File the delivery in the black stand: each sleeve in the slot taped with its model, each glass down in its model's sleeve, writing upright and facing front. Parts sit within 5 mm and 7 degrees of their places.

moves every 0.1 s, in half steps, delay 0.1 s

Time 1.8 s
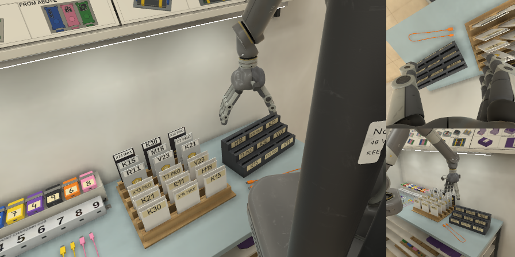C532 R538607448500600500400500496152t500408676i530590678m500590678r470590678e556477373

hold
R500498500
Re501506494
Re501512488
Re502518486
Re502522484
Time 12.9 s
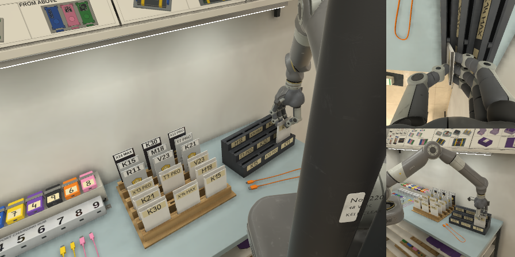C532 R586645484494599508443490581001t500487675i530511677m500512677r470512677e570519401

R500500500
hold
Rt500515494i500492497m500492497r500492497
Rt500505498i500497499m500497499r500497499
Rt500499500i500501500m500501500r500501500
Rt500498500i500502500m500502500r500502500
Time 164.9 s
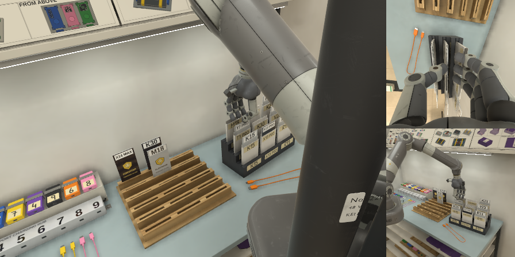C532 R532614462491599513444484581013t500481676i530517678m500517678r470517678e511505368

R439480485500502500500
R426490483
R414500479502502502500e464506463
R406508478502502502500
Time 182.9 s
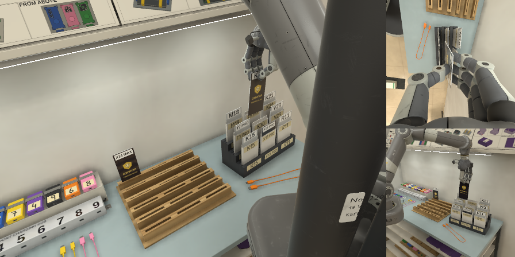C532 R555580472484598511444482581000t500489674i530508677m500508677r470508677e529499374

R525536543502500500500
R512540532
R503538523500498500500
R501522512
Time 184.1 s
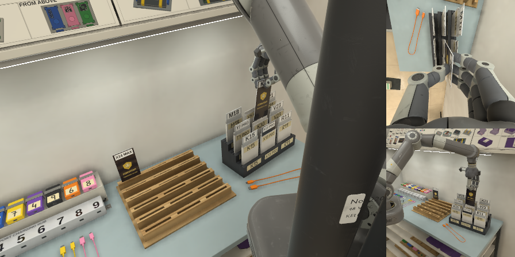C532 R560593478484598513445480581000t500489674i530508677m500508677r470508677e530505382

R497514508
R500510504e493510509
R502516502
R496534498502500496500
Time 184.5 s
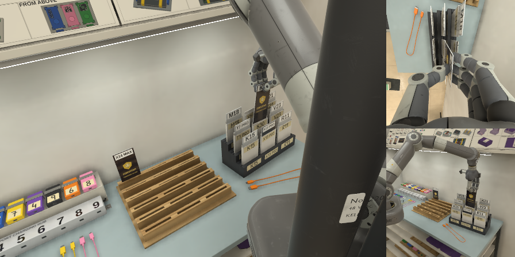C532 R560597479484598513445481581000t500489675i530508677m500508677r470508677e529507384

R489554491505500493500
R485574490507500493500
R489588495505500493500e469528508
R494592499e474536519
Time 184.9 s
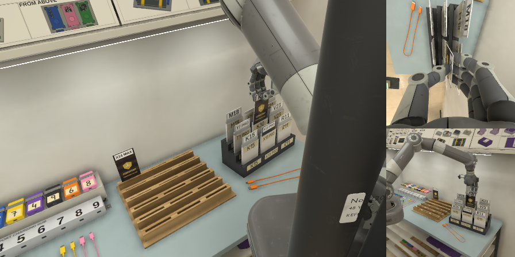C532 R557613478489598516444481580000t500489675i530508677m500508677r470508677e524511384

R498584502e485536524
R500558502502500500500
R502534500
R500516500
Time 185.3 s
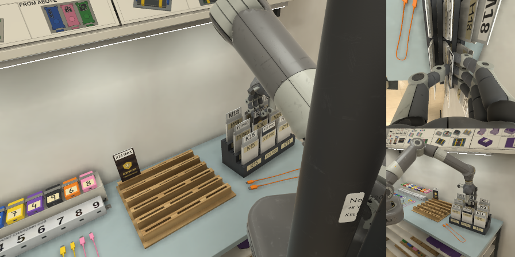C532 R557627478490598516444481580000t500489675i530508677m500508677r470508677e522517388

hold
hold
hold
Rt500509495i500496498m500494497r500495498
Rt500501500i500499500m500499500r500499500
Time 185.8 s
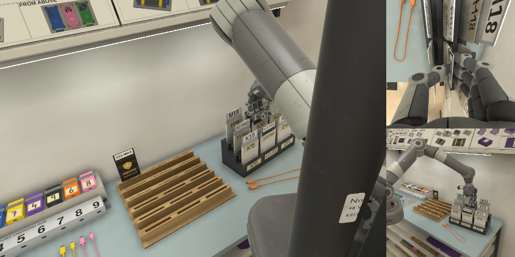C532 R557628478490598517444481580000t500489675i530508677m500508677r470508677e522517388

Rt500499500i500501500m500501500r500501500
Rt500498500i500503500m500503500r500503500
Rt500497500i500504500m500504500r500504500
Rt500496500i500504500m500504500r500504500
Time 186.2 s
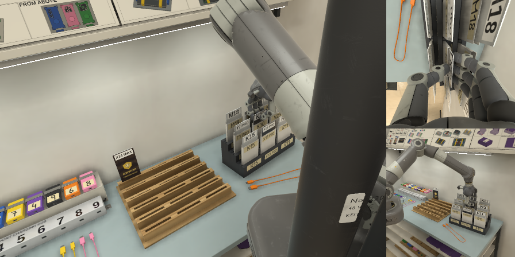C532 R557628478490598517443480580003t500485675i530512677m500512678r470512677e522517388

Ri500504500m500505500r500504500
Ri500504500r500503500
Rt500498500m500503500r500503500
Rt500498501
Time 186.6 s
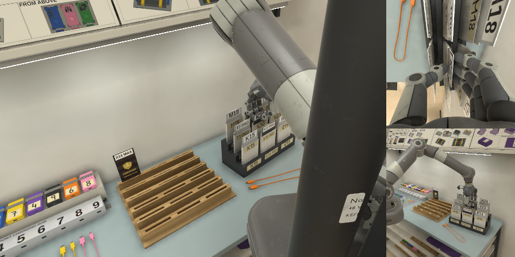C532 R557628478490598517444480580010t500482675i530516677m500516678r470516677e522517388

R500490500
R500474500
R500458500
R500446498
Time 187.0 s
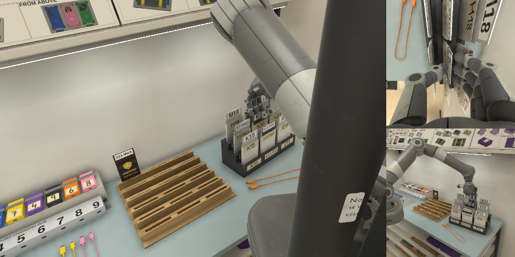C532 R557622478489598517444480580012t500481676i530516678m500517678r470517678e522514387

R491444493r500500501e495478475
R474446483e484476466
R453456470
R438464462500502500500i500501501
